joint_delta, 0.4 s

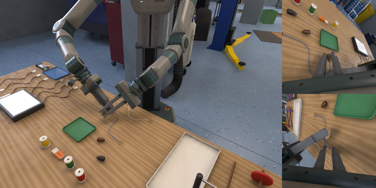R joints 32 45 -52 85 -96 42 44, 652 -226 31, 36 61 -71, -36 -61 -71, 20. L joints 39 -12 -33 46 -120 47 -4, 710 -239 48, 25 -79 -56, -36 -61 71, 17. Torso joints 895. Camera 1314 -65 575, -82 0 -57, -1 100 0

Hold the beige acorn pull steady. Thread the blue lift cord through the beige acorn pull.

R500499500498502501498480 L500500500500500500500483
